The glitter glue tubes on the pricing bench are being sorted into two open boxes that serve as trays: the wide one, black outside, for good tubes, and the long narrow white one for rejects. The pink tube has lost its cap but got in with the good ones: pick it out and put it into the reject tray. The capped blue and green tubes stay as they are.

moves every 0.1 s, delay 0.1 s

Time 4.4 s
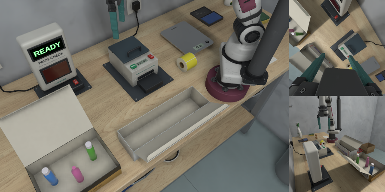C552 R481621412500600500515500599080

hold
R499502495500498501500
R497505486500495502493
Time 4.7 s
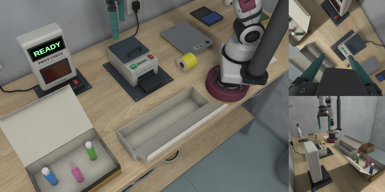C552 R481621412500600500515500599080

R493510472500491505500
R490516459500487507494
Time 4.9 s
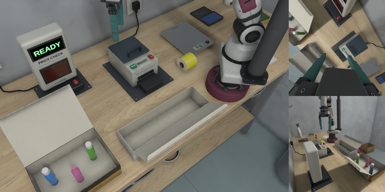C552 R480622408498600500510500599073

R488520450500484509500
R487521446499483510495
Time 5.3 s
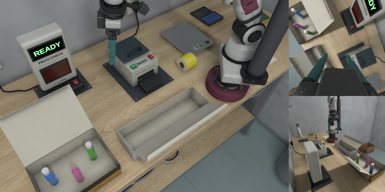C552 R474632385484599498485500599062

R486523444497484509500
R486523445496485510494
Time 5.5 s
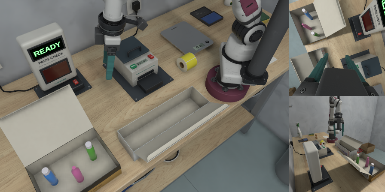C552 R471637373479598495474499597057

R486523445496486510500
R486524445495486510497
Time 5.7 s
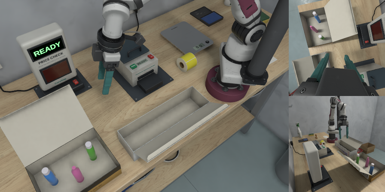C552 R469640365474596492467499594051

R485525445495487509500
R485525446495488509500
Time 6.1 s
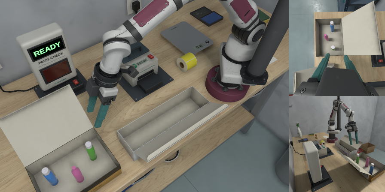C552 R463652340465592480449499586048

R484530454495493505500
R484531459496494504500
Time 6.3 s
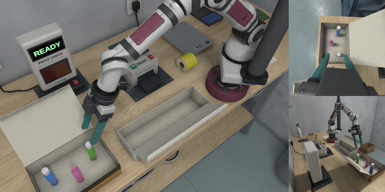C552 R459658330463590476445500583048

R486528470
R490522481499498502500
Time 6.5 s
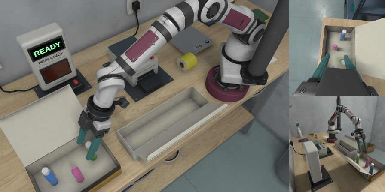C552 R457663325463589474442500582048

R494513492499499501500
R497506497
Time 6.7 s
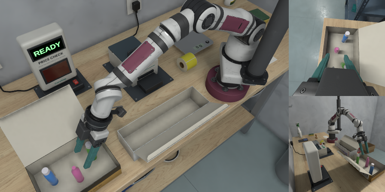C552 R455668321462589473442500581048

hold
hold
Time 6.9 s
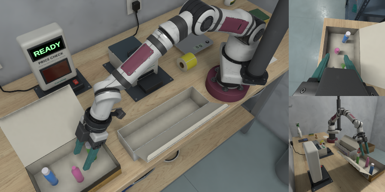C552 R455668321462588473442500581048

hold
R497505498
R494512496
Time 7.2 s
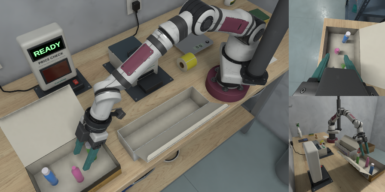C552 R454669321462588473442500581048

R491519494
R489524492
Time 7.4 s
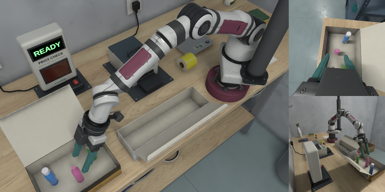C552 R453671320462588473442500581048

R488526492
R489526492
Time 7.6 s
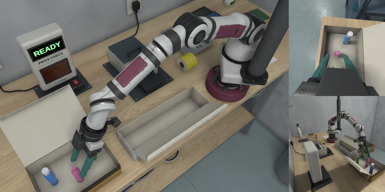C552 R451677318462589473442500581048

R490522493
R492518494500500501497
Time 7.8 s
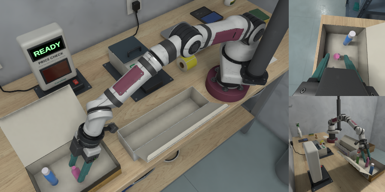C552 R448683317462589473442500581048

R494512496
R496508497
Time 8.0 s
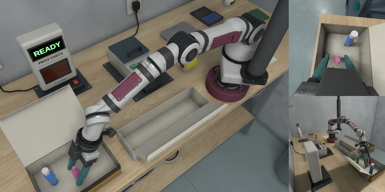C552 R447685316462588473442500581046

R498503498499500500497
hold
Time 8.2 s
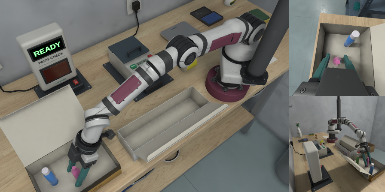C552 R447687315462588473442500581042

R500500500500500500497
hold
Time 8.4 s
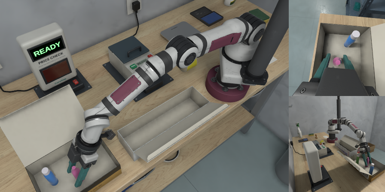C552 R446687315462588473442500581039

R500500500500500500497
hold
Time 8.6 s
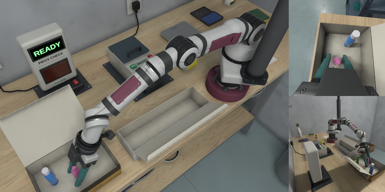C552 R447687315462588473442500581036

R500499500500500500497
hold
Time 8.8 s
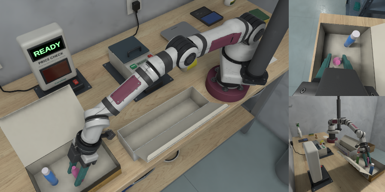C552 R446687315462588473442500581033

R500500500500500500497
hold
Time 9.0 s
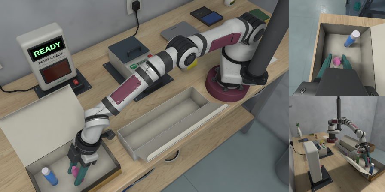C552 R447686315462588473442500581030

R500500500500500500497
hold
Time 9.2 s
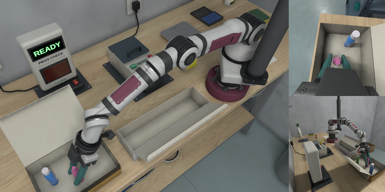C552 R447686315462588473442500581027

R500500500500500500497
hold
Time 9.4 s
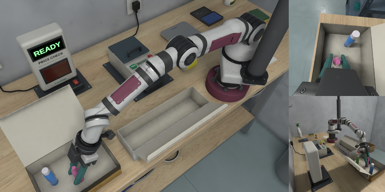C552 R447686315462588473442500581024

R500500500500500500497
hold
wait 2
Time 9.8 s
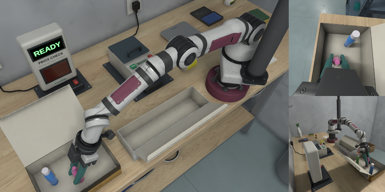C552 R447686315462588473442500581023

hold
R500493500
R500485500
R500474500
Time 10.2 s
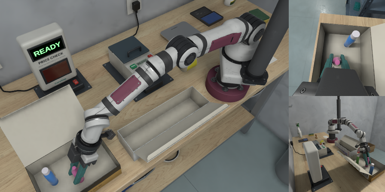C552 R446685315462588473442500581023

R501465501
R505457504
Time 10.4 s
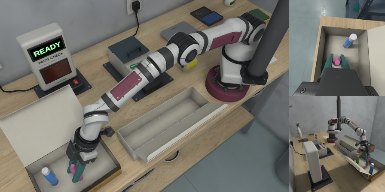C552 R446679315462588473442500581023

R512454509
R523463517
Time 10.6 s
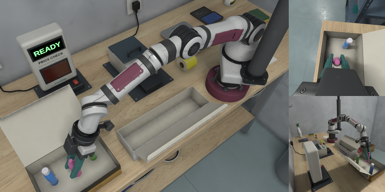C552 R447672316462588472442500581023

R534475524
R541488529
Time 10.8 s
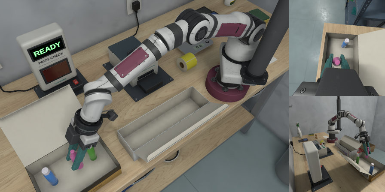C552 R453662320461588472442500581023

R544496530
R545500531
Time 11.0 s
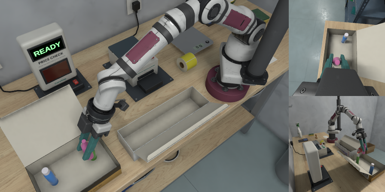C552 R460660325461588472442500581023

R545502531
R545503532
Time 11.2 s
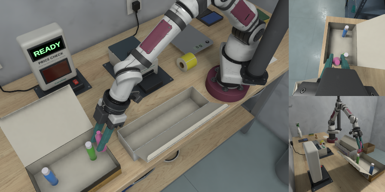C552 R469660331461588472442500581023

R545504531
R541505529
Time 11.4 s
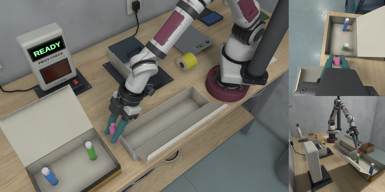C552 R478660337461588472442500581023

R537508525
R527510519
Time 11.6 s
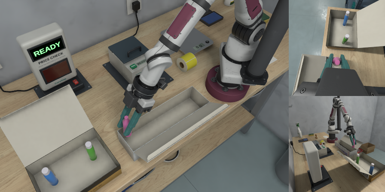C552 R487661343461588472442500581023

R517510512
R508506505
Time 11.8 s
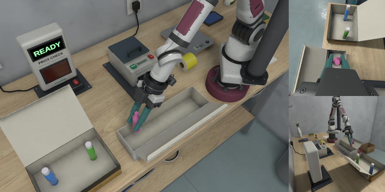C552 R493663348461588472442500581024

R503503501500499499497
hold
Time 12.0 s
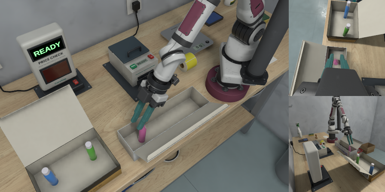C552 R495664349462588472441500581021

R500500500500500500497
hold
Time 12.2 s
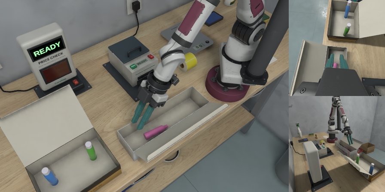C552 R495665349462588472441500581018

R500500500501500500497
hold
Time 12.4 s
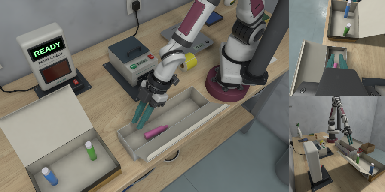C552 R495664349462588472441500581013

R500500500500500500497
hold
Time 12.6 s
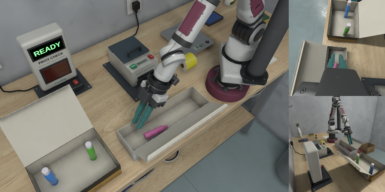C552 R495664349462588473441500581009

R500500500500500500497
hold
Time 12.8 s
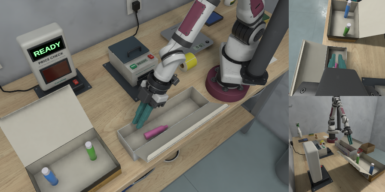C552 R495664349462588472441500581009

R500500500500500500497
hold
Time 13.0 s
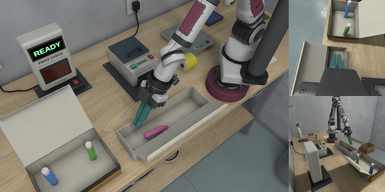C552 R495664349462588472441500581000

R500500500500500500530
R506500503
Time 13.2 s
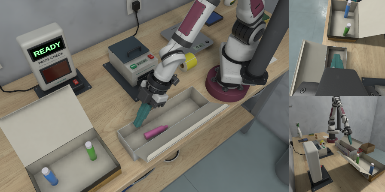C552 R495664349462588472441500581000

R514500508
R526501516501499499500
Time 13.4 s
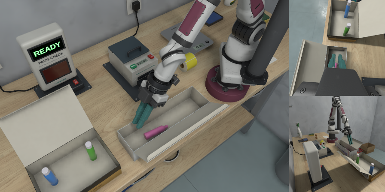C552 R496664350462588472441500581024

R537503524502499498500
R542509527502499497500
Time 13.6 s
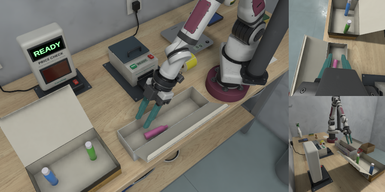C552 R500665352462588473441500581030

R541515525502499497500
R529518518502499497500
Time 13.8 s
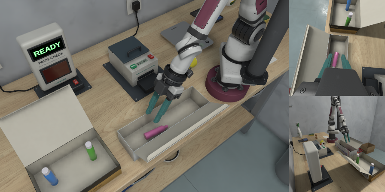C552 R509666358464589473440500580030

R515518509
R506513503
